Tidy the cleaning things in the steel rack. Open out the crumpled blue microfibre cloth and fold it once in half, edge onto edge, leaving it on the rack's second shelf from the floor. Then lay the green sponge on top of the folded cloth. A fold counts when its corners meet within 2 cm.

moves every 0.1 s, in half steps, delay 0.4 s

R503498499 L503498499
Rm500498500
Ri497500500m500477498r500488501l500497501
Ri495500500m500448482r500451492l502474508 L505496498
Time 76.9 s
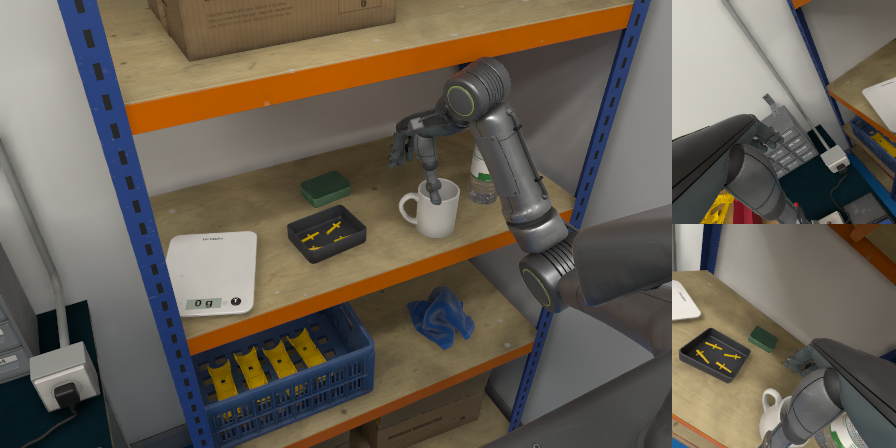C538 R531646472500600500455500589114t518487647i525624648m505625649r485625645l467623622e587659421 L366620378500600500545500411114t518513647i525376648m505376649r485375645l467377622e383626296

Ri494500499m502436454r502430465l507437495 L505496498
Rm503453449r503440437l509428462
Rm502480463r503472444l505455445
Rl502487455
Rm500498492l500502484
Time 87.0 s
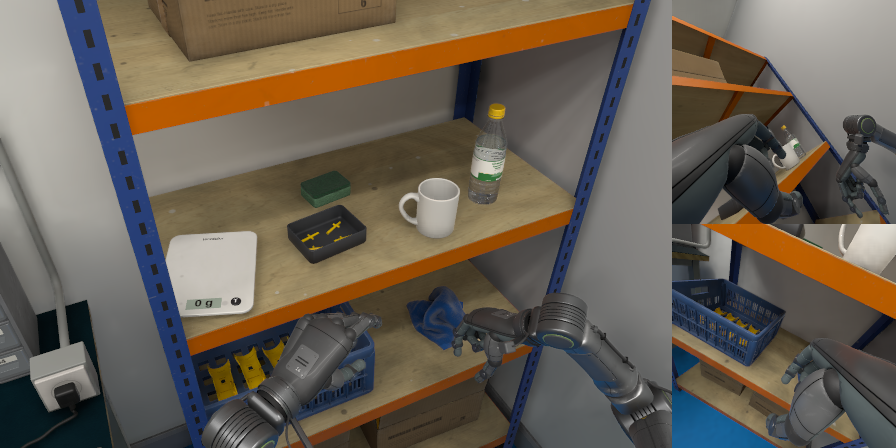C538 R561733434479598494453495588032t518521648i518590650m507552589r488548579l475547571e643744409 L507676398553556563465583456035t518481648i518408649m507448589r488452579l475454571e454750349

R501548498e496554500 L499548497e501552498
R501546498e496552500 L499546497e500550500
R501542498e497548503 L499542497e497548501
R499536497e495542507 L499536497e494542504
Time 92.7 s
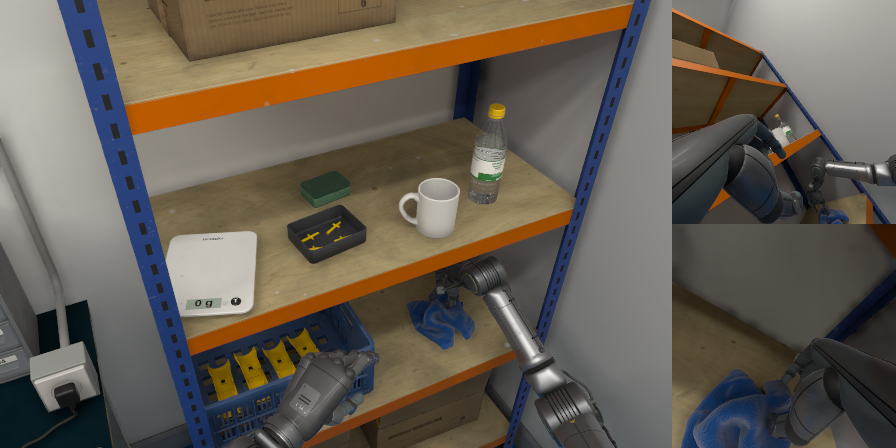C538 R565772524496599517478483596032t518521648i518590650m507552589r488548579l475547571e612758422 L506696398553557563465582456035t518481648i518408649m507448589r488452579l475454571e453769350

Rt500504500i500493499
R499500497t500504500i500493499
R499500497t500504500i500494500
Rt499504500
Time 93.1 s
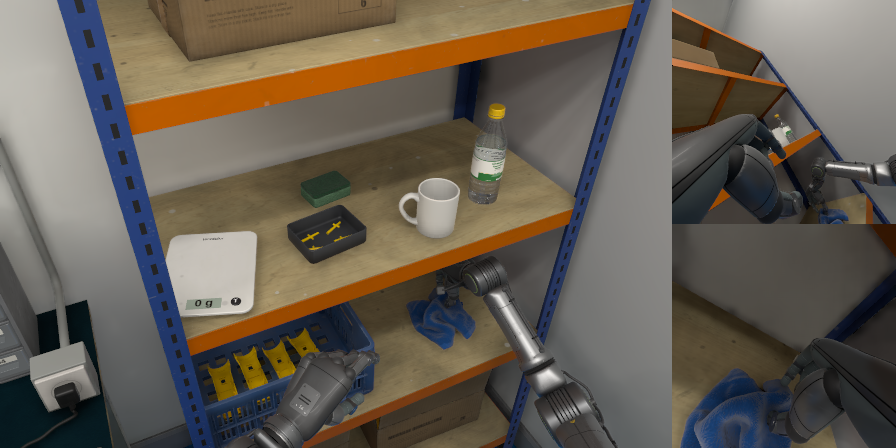C538 R565772524496599517478483596024t518526648i518584650m507552589r488548579l475547571e612758422 L506696398553557563465582456035t518481648i518408649m507448589r488452579l475454571e453769350

R499500497t500504500i500496500
R501500498t500505500i500494500
R501500498t500505500i500494500
R501500498t500505500i500495500
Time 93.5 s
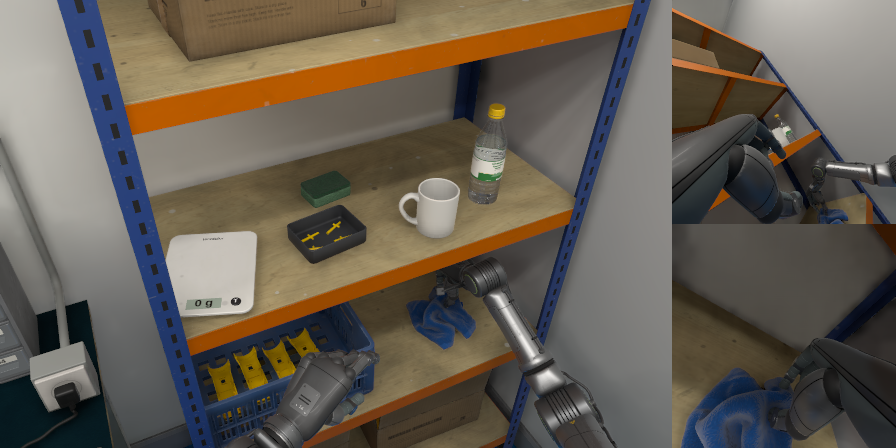C538 R565773523496599517478483596016t518531648i519577650m507552589r488548579l475547571e612759422 L506696398553557563465582456035t518481648i518408649m507448589r488452579l475454571e453769350

R498500499t500505500i501494500
R498500499t500505500i501494500
R499500497t500505500i501494500
R499500497t499506500i500493500
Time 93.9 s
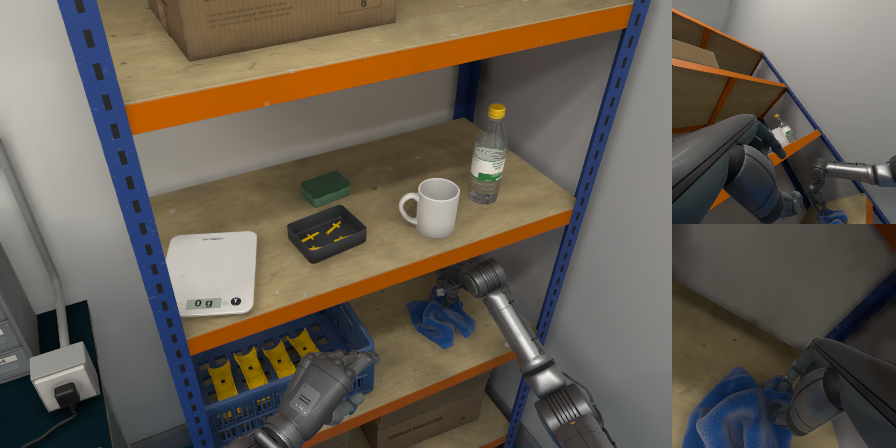C538 R565774523496599517478483596008t518536648i519571650m507552589r488548579l475547571e612759422 L506696398553557563465582456035t518481648i518408649m507448589r488452579l475454571e453769350

Rt500506500i501493499
Rt500507499i501492498
R501482498i501496499
R501464498t500508498i501492498m500500499r500500499
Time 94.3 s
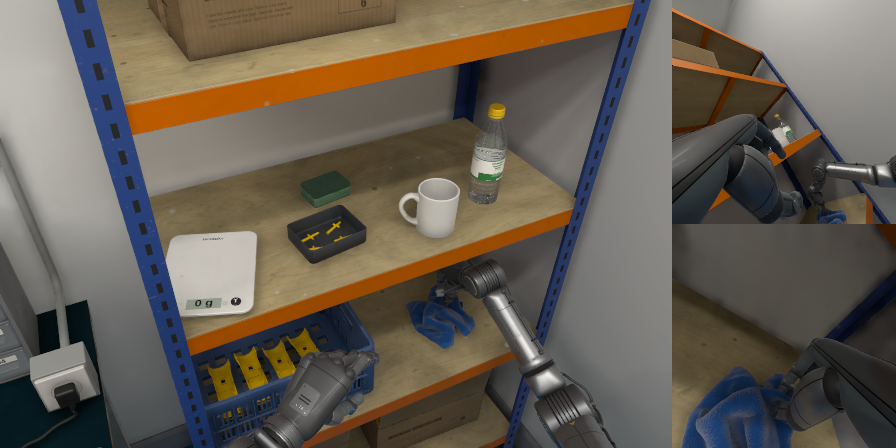C538 R565774523496599517478483596001t518540649i519566650m507552589r488548579l475547571e612759421 L506696398553557563465582456035t518481648i518408649m507448589r488452579l475454571e453769350

R501444498t501512496i502488496m500500496r500500497l500500497
R499438497t501515495i502485495r500500496
R501440498t501516495i502485495m500500496l501500497
R500448500m500500496r500500497l501501497
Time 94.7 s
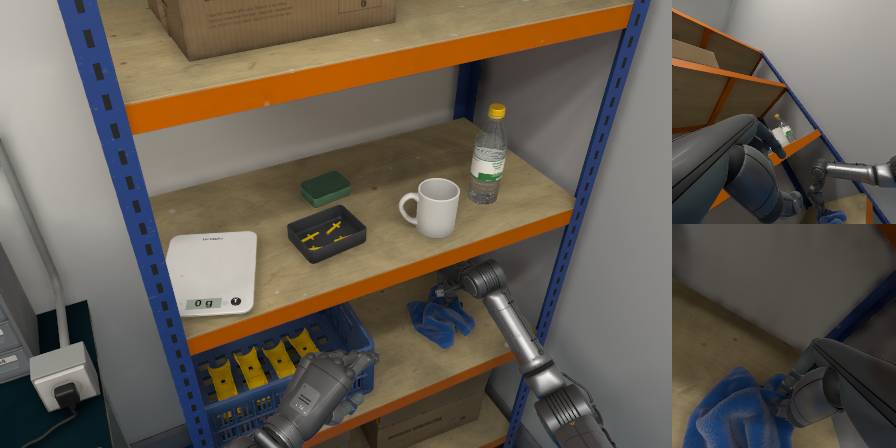C538 R565772524496598517478483596000t518541649i519564650m507552589r488548579l475547571e612758422 L506696398553557563465582456035t518481648i518408649m507448589r488452579l475454571e453769350

R498464499m500500496r500500497l501501497
R499482497m500500496r500500497l500500497
R499492497m500500496r500501497l500500497
Rr500501497
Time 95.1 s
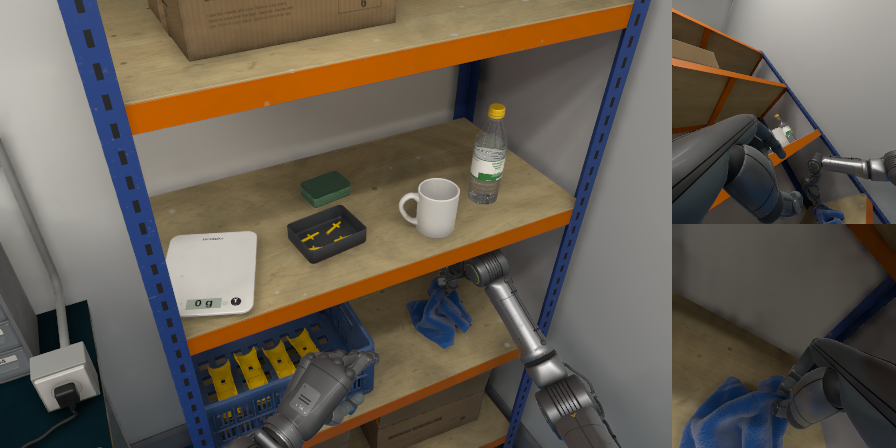C538 R565763524496598517478483596000t518541649i520562650m507552583r488548575l475547567e612753424 L506696398553557563465582456035t518481648i518408649m507448589r488452579l475454571e453769350

Rm500500497r500501497l500501497
R500496496m500501497r500501497
R499494476506496502500l500501498
R496490454510494506500m500501498r499501498l500501499
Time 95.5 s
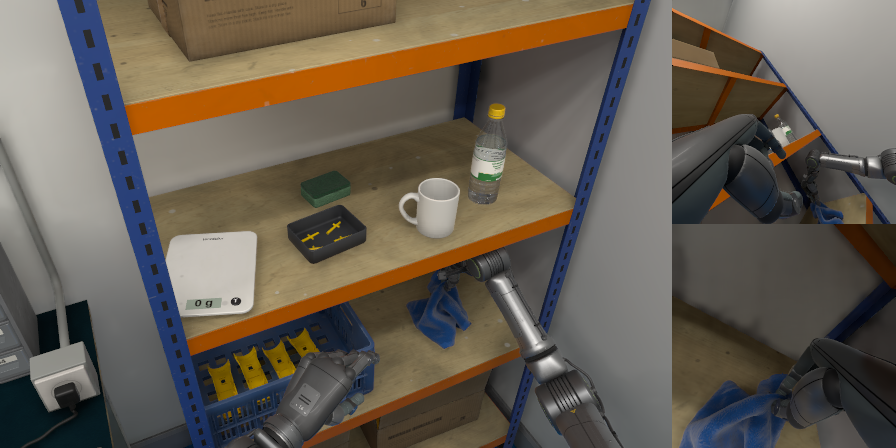C538 R565761524496599517478483596000t518541649i520562650m507552578r489548571l475548563e612752425 L506696398553557563465582456035t518481648i518408649m507448589r488452579l475454571e453769350

R496486428514492508500r499502499l500501499
R496478411513490509500
R495466397512488509500r500502499
R494452388510488508500
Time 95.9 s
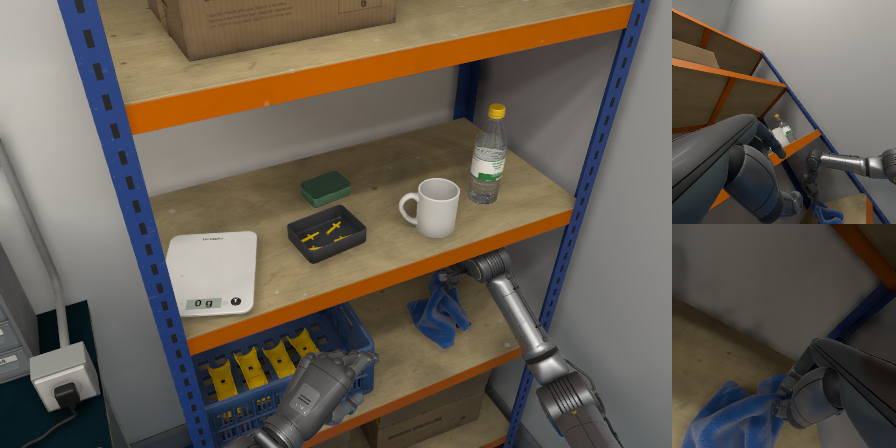C538 R565760521494598519477480595000t518541649i520562650m507553575r488549568l474549561e614755423 L506696398553557563465582456035t518481648i518408649m507448589r488452579l475454571e453769350

R494442386509488505500
R494436386507488505500
R493432390505488504500
R493428390503488503500
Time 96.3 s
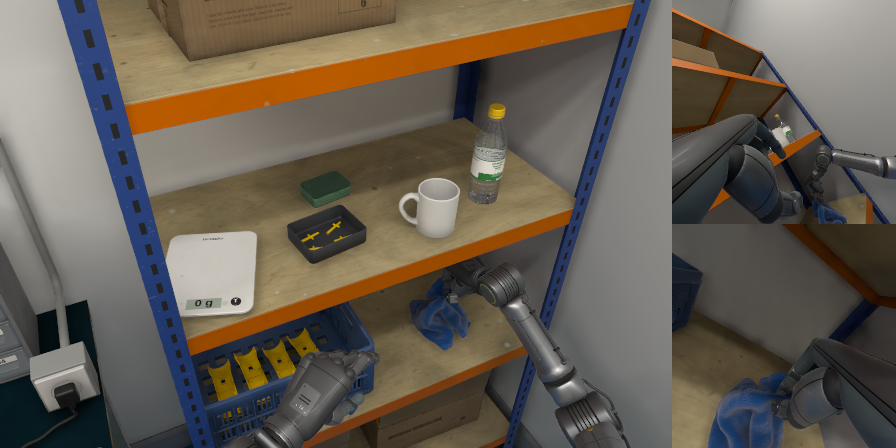C538 R563755505488596527472471591000t518541649i520562650m507553575r488551567l474549560e625763417 L506696398553557563465583456035t518481648i518408649m507448589r488452579l475454571e453769350

R492426392504488501500
R493424395504490501500
R493420396504490500500
R492418398504488500500
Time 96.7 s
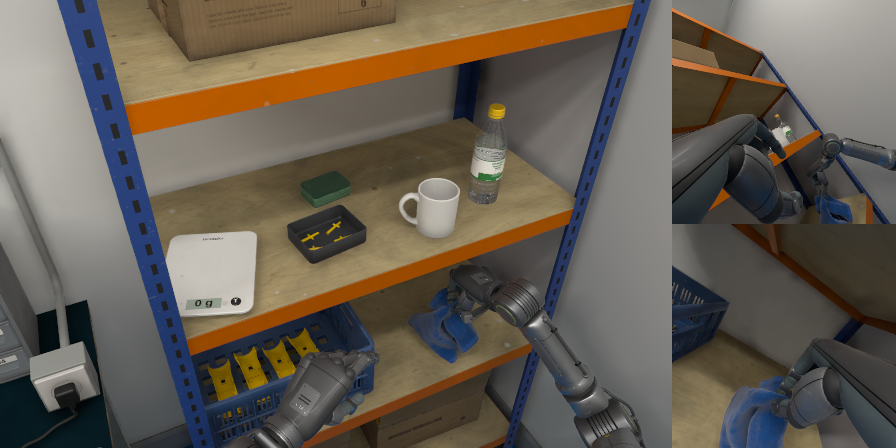C538 R562744486483594531467465588000t518541649i520562650m507553575r488551567l474549560e633762415 L506696398553556563465583456035t518481648i518408649m507448589r488452579l475454571e453769350

R491414400506488500500
R490412404506488500500
R488406408508486501500
R486402413508486501500
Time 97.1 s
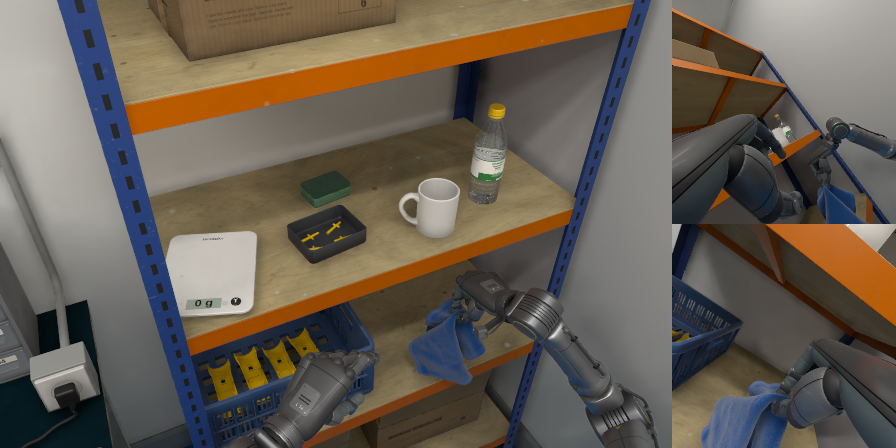C538 R561731468481592533462462584000t518541649i520562650m507553575r488551567l474549560e637755418 L506696398553556563465583456035t518481648i518408649m507448589r488452579l475454571e453769350

R485394423509484504500
R483388433509484504500
R484384442509484504500
R485380449510486506500
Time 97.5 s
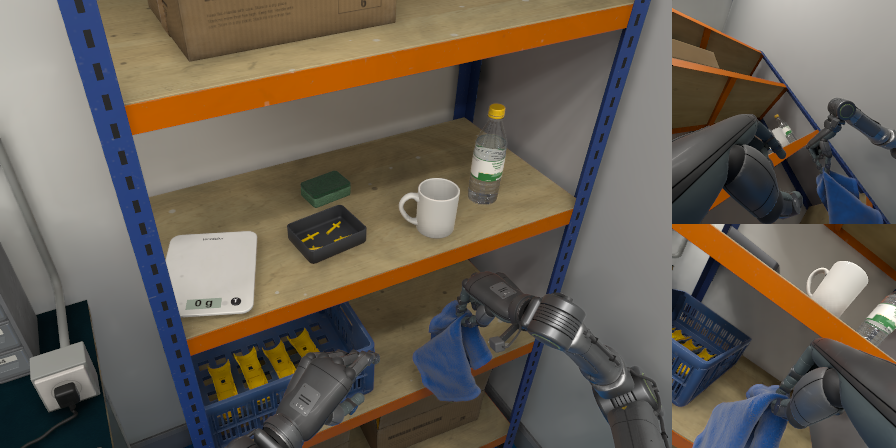C538 R559716452478590537456457579000t518542649i520562650m507553575r488551567l474549560e638741424 L506696398553556563465583456035t518481648i518408649m507448589r488452579l475454571e453769350

R487378456510486506500
R487376463512488509500
R489376468512490509500
R490376470513492509500
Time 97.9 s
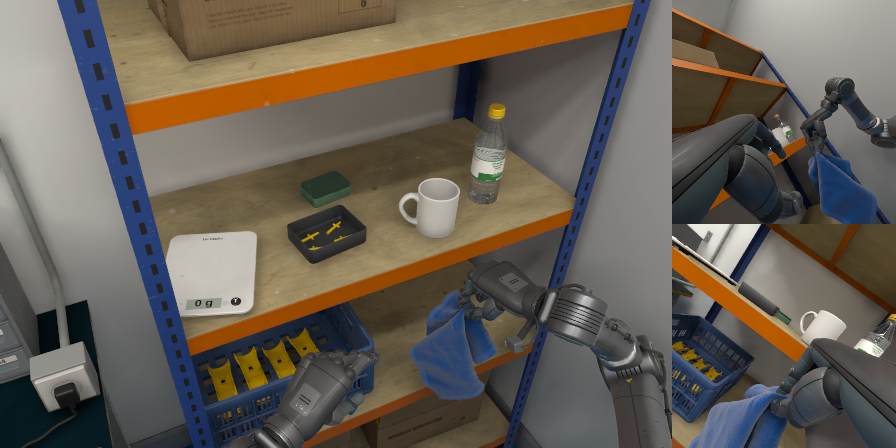C538 R556696442472587540451451572000t519542649i519562650m507553575r488551567l474549560e637723429 L506696398553556563465583456035t518481648i518408649m507448589r488452579l475454571e453769350

R492376471513492509500
R494376472513492509500
R495376474513494511500
R497376475513494511500
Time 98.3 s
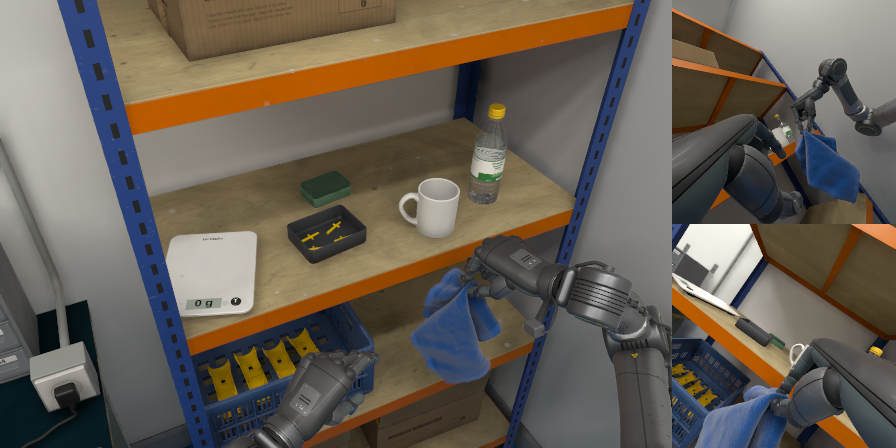C538 R554675437466583544449444565000t519542649i519563650m507553575r488551567l474549560e634705431 L506696398553556563465583456035t518481648i518408649m507448589r488452579l475454571e453769350

R497380475511496511500
R499386476511496511500
R498398478510498508500
R501414481508498507500
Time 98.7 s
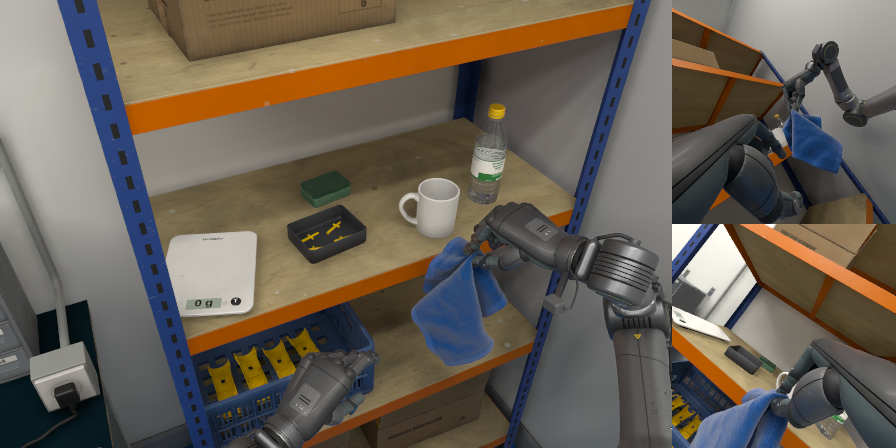C538 R553653433459577549450436559000t519542649i519563650m507553575r488551567l474549560e630690432 L506696398553556563465583456035t518481648i518408649m507448589r488452579l475454571e453769350

R500432483
R501450485505500504500
R500468489
hold
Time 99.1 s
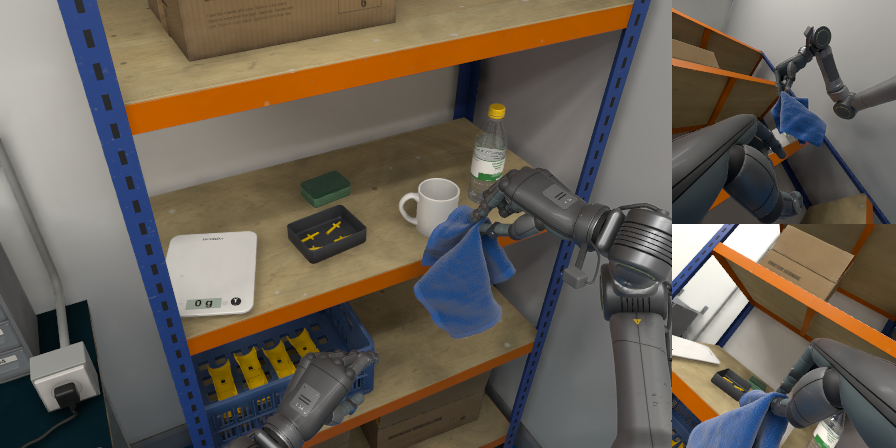C538 R553635430454572552452431554000t519542649i519563650m507553575r488551567l474549560e624678431 L506696398553556563465583456035t518481648i518408649m507448589r488452579l475454571e453769350

hold
hold
hold
hold
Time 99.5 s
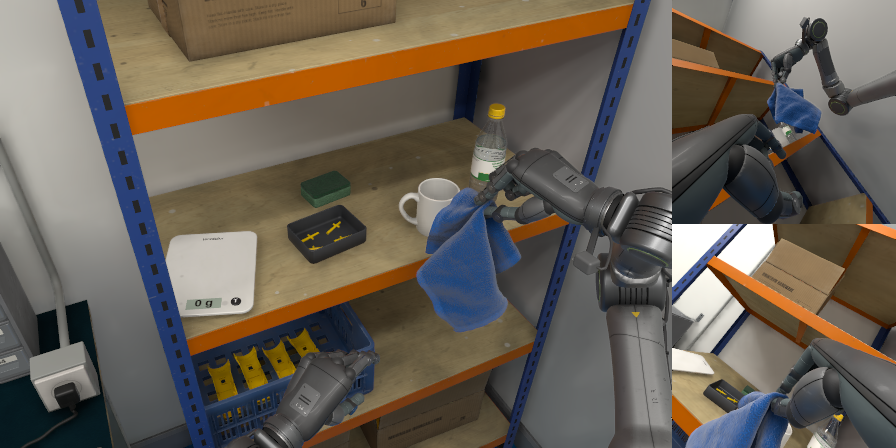C538 R553629428453571553453429553000t519543649i519563650m507553575r488551567l474549560e622674430 L506696398553557563465582456035t518481648i518408649m507448589r488452579l475454571e453769350

hold
R498498495
hold
hold
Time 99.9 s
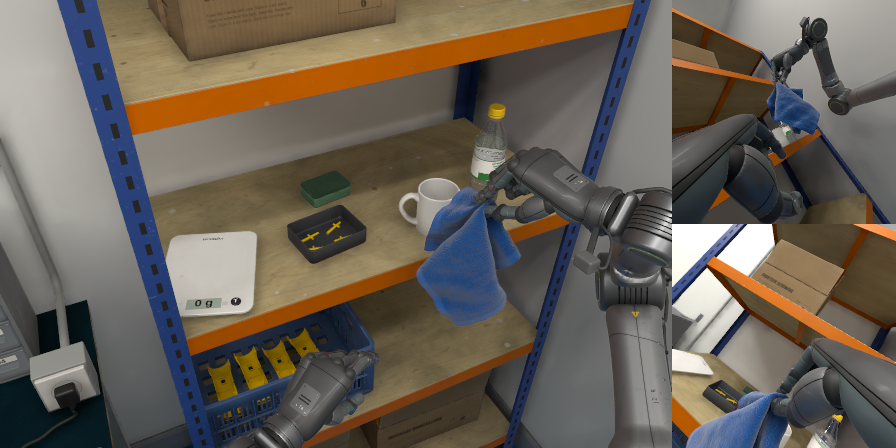C538 R553629428453571553453429553000t519543649i519563650m507553575r488551567l474549560e621674430 L506696398553557563465582456035t518481648i518408649m507448589r488452579l475454571e453769350

R500498496
hold
hold
L507494505492502493500
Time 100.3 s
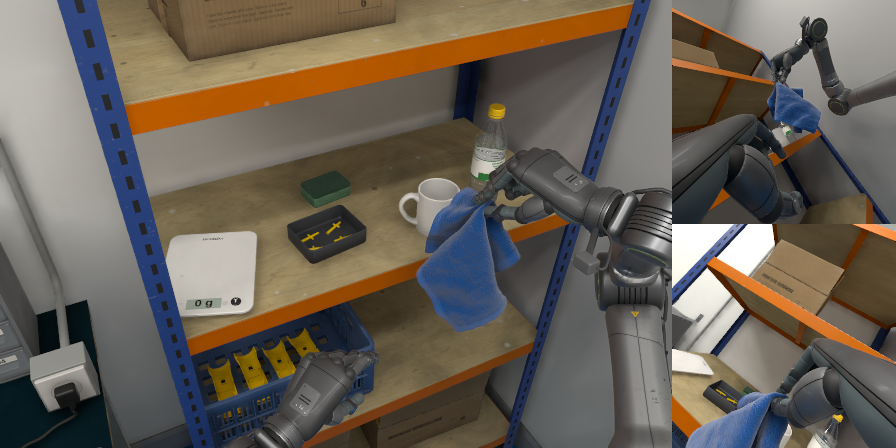C538 R553629428453571553453429553000t519543649i519563650m507553575r488551567l474549560e621673430 L506696398553557563465582456035t518481648i518408649m507448589r488452579l475454571e453769350

L513488511482504486500t500495500i500505500m500500499r500500499l500500499
L520482521471506480500t500498500i500502500l501500500
L524480526466508478500t500497500i500503500
L525480529464508476500t500501500i500499500
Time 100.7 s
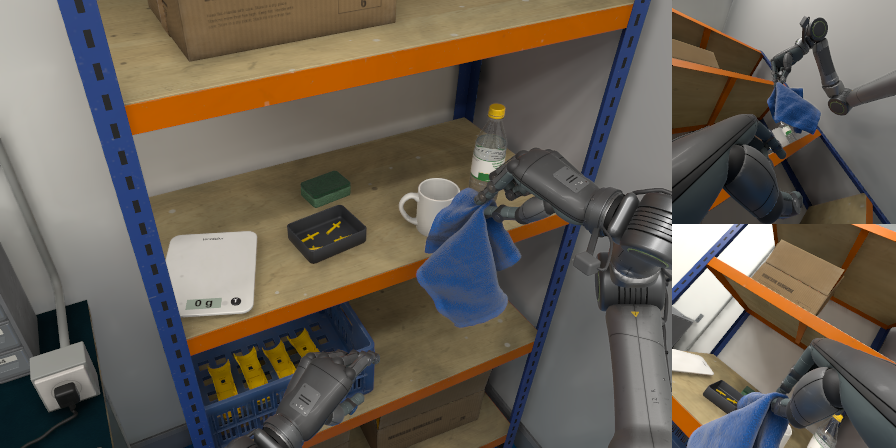C538 R553629428453571553453429553000t519543649i519563650m507553575r488551567l474549560e621674430 L507696398553557563465582455035t518481648i518408649m507448589r488452579l475454571e453769351

L525480529463508475500m500500501
L525478529463506475500
L525478529461506474500
L527480530461506474500
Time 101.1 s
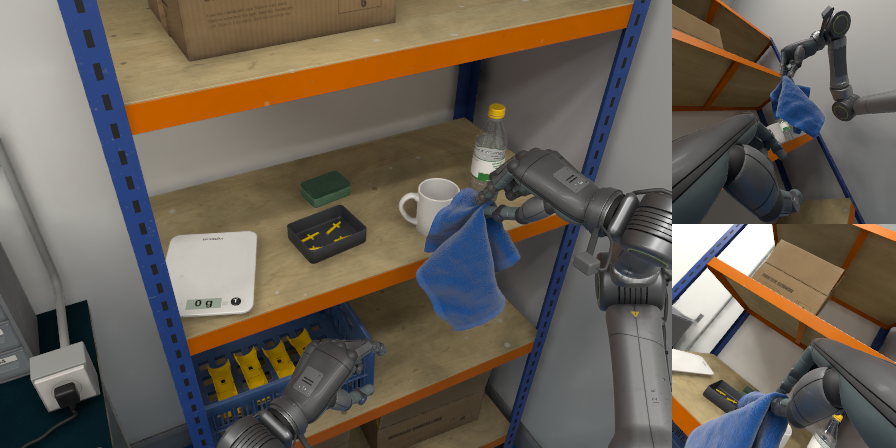C538 R553629428453571553453429553000t519543649i519563650m507553575r488551567l474549560e621673430 L511693402563560549473576441031t518478648i518411649m507448588r488452578l475454571e456764355

L527480530463508473500
L527480530463508473500
L526482527463508475500
L525482529463506475500
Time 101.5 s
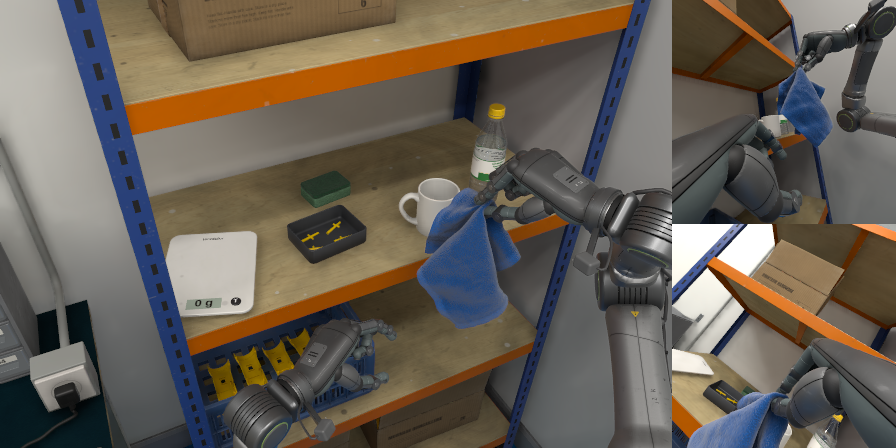C538 R553629428453571553453429553000t519543649i519563650m507553575r488551567l474549560e621673430 L516690407574559532481564425032t518479648i518410649m507448589r488452578l475454571e458758360

L526482527463506475500
L527482530461506474500
L528482528461508474500
L528484528463508475500
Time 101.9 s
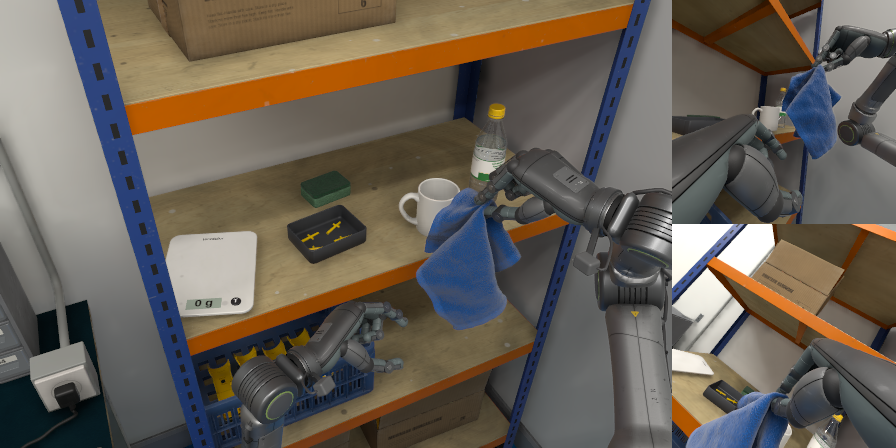C538 R553629428453571553453429553000t519543649i519563650m507553575r488551567l474549560e621673430 L522687412584552515486548413032t518479648i518410649m507448589r488452578l475454571e461754363

L528484528463506475500
L538486523463506475500
L551488518463506475500
L564494507470506478500
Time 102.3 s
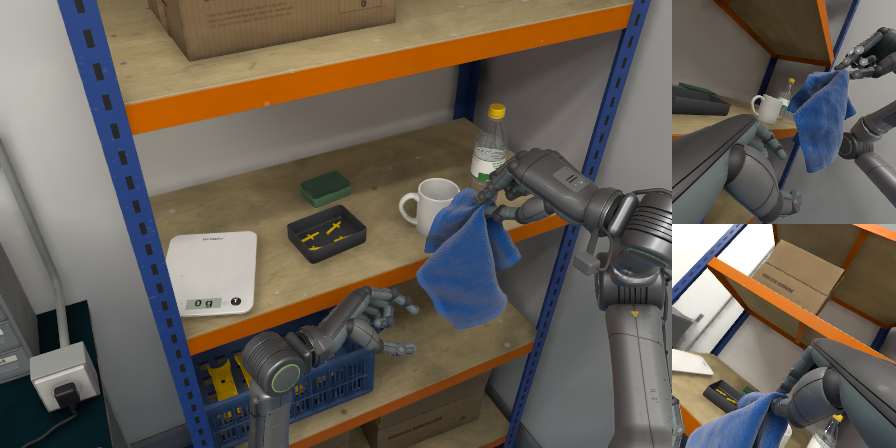C538 R553629428453571553453429553000t519543649i519563650m507553575r488551567l474549560e621673430 L527683417592540499487528405033t518479648i518410649m507448589r488452578l475454571e465751365

L568496501477504482500
L562498494483502489500
L548500493490502494500
L529500492495500496500
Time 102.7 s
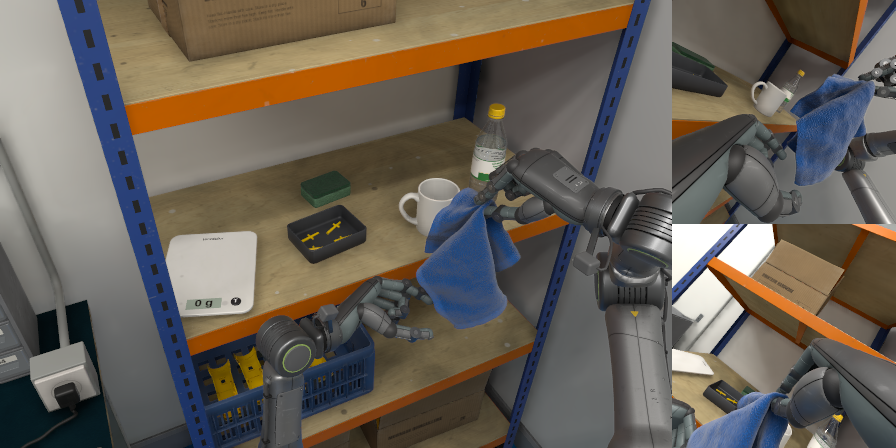C538 R553629428453571553453429553000t519543649i519563650m507553575r488551567l474549560e621673430 L535681420596524488486508401033t518479648i518410649m507448589r488452578l475454571e472749367

hold
hold
L499498497500500500500
hold
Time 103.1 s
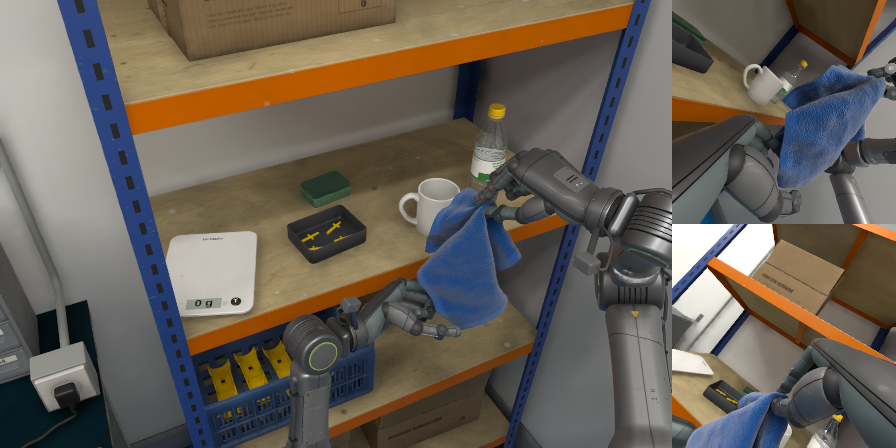C538 R553629428453571553453429553000t519543649i519563650m507553575r488551567l474549560e621673430 L545681419597517485485501401033t518479648i518410649m507448589r488452578l475454571e482751367

Lt500499500i500501500
Lt500495500i500505500
hold
Li499505500
Lt499496500i499505500
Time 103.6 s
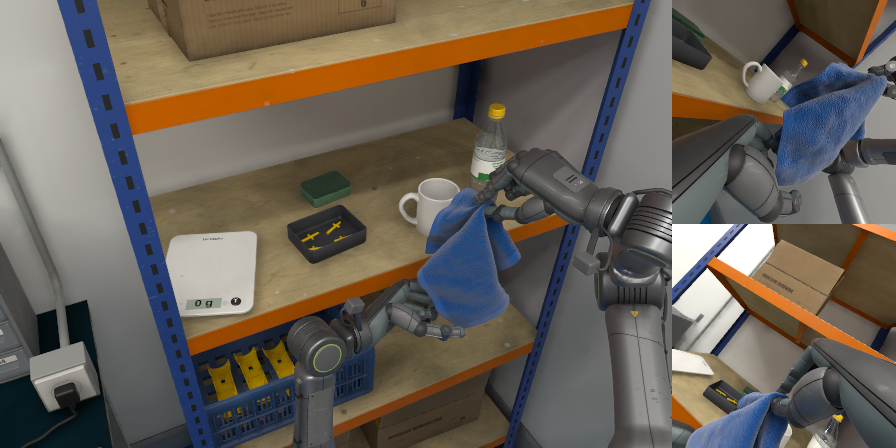C538 R553629428453571553453429553000t519543649i519563650m507553575r488551567l474549560e621673430 L545681419597517485485500401032t518479648i518410649m507448589r488452578l475454571e483751367

Li500506500
Lt500496500i500506500
Lt500496500i500506500
Lt500496500i500506500
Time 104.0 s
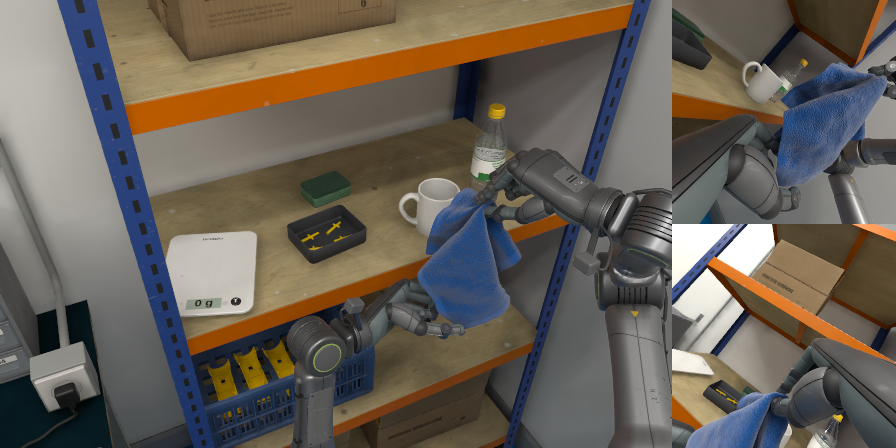C538 R553629428453571553453429553000t519543649i519563650m507553575r488551567l474549560e621673430 L545681419597517485485500401025t518474648i518415650m507448589r488452578l475454571e483751367

Lt500496500i500506500
Lt500496500i500507500
Lt500495500i500507500
Lt500495500i501507500
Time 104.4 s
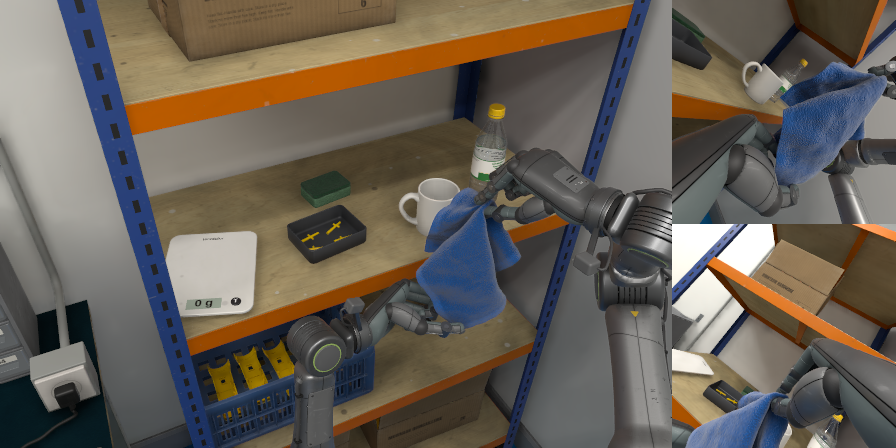C538 R553629428453571553453429553000t519543649i519563650m507553575r488551567l474549560e621673430 L545681419597517485485501401016t518470648i518422650m507448589r488452578l475454571e483751367

Lt500495500i501507500
Lt500495500i501507500
Lt500495500i501507499
Lt500495500i501507498
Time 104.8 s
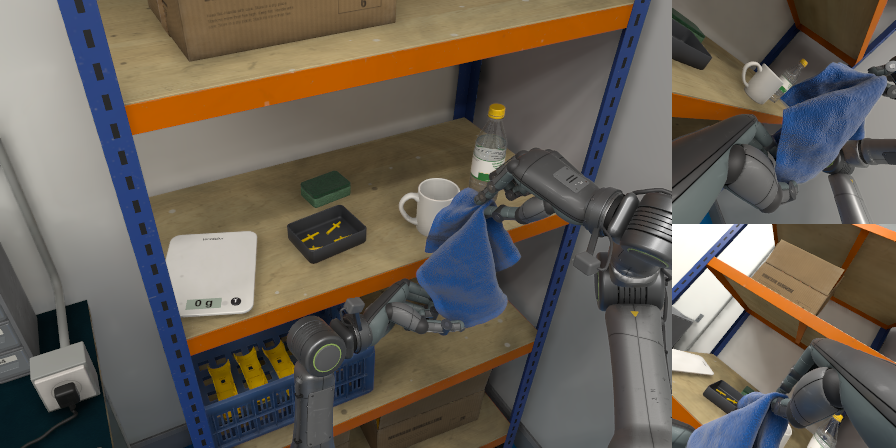C538 R553629428453571553453429553000t519543649i519563650m507553575r488551567l474549560e621673430 L545681419597517485485501401007t518464648i519431650m507448589r488452578l475454571e483751367

Lt500495500i501506498
Lt500495500
Lt500494499
Lt500493499
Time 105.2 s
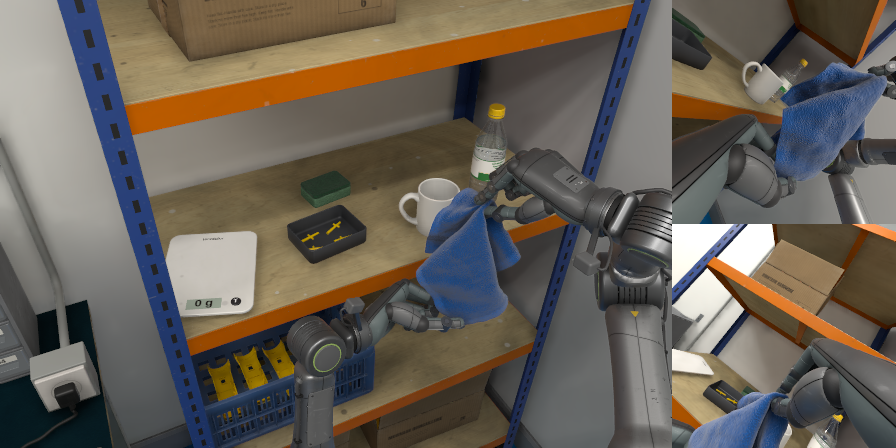C538 R553629428453571553453429553000t519543649i519563650m507553575r488551567l474549560e621673430 L545681419597517485485501401000t518459648i520439649m507448589r488452578l475454571e483751367

Lt500495499i500502500
Lt501492497i501506498m500500498r500500499l500500499
Lt501487496i502511496m500500496r500500496l500500497
Lt501486496i502513496l501500497
Lt501486496m500500496r500500496l501499497
Lm500500496r500500497l501499497
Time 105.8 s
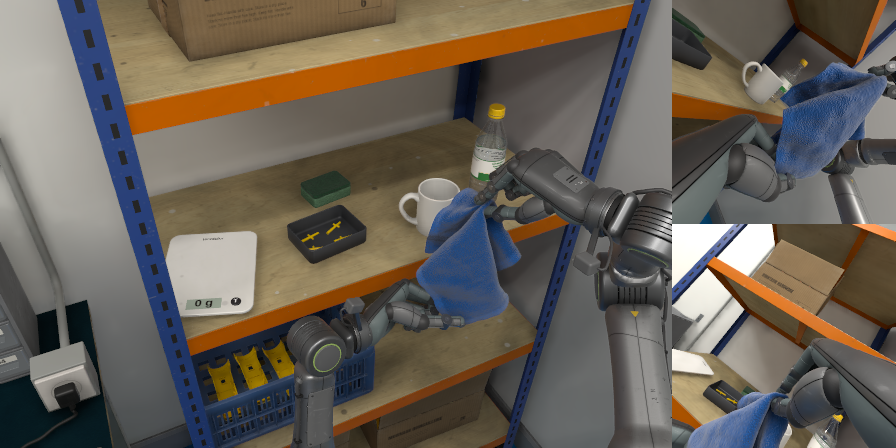C538 R553629428453571553453429553000t519543648i519563650m507553575r488551567l474549560e621673430 L545681419597517485485500401000t518456649i520438650m507448588r488452578l475454571e483751367

Lr500500497
Lm500500496r500499497l500500497
Lm500500496r500499497l500500497
Lr500499497
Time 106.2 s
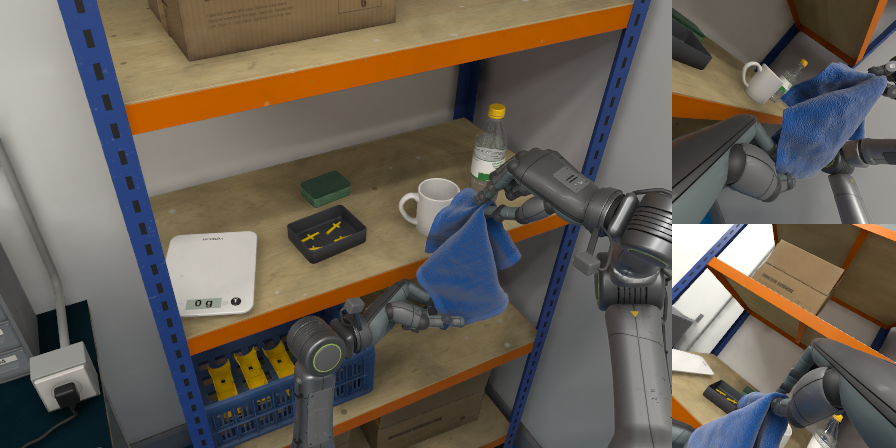C538 R553629428453571553453429553000t519543648i519563650m507553575r488551567l474549560e621673430 L545681419597517485485501401000t518456649i520439649m507448583r488452573l475453566e483751367

Lm500500497r500499497l500499498
Lm500499497l500499498
Lr499499498
Lm500499498r499499498l500499499
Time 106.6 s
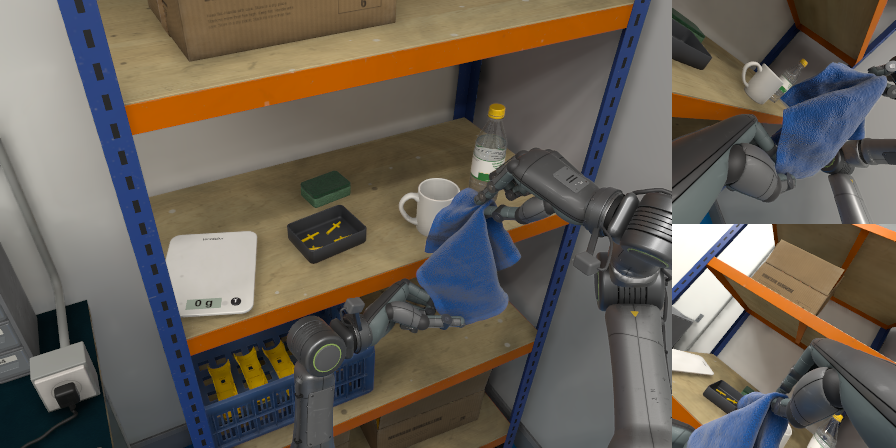C538 R553629428453571553453429553000t519543648i519563650m507553575r488551567l474549560e621673430 L545681419597517485485501401000t518456649i520439649m507448578r489452570l475453563e483751367

Lr499498499
Lr500498499l500499499
hold
hold
hold
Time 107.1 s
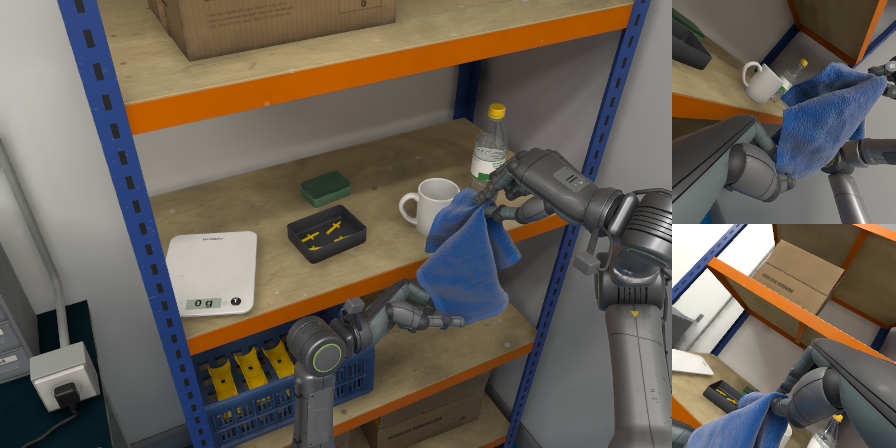C538 R553629428453571553453429553000t519543648i519563650m507553575r488551567l474549560e621673430 L545681419597517485485500401000t518456649i520439649m507447575r488449567l474451561e483751367

R504500500501496498500 L483488487506498507500
R512504502500494496500 L466478478512496513500
R519510505498490493500 L445462466522492521500
R522514504499488491500 L434452460527492525500
R522522504500488489500 L429442456530490529500
R521526502500486489500 L429436456531490531500
R515534501500486489500 L433430457531490531500
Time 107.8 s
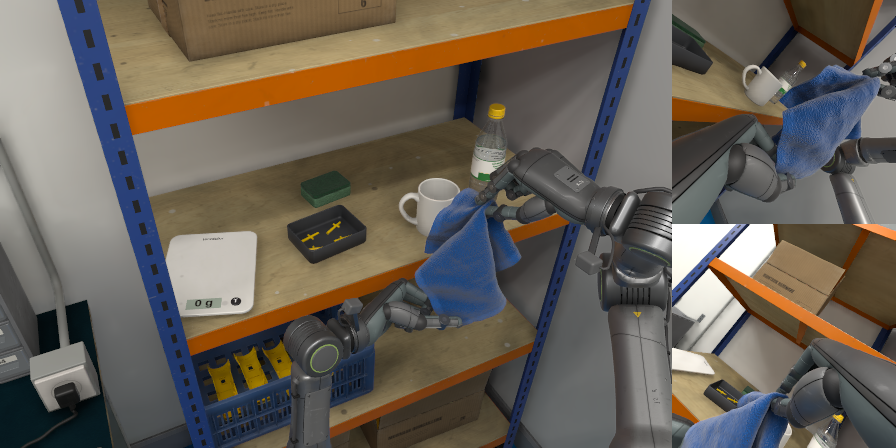C538 R554629429453571552451430552000t519543648i519563650m507553575r488551567l474549560e626674430 L542679417597522488487504401000t518456649i520439649m507447575r488449566l474450560e477748368

R510536497500486489500 L439426459531490531500
R500542494501486487500 L446422462533490532500
R495544492501486487500 L452418464533488532500
R487546489501486487500 L459416467533490532500
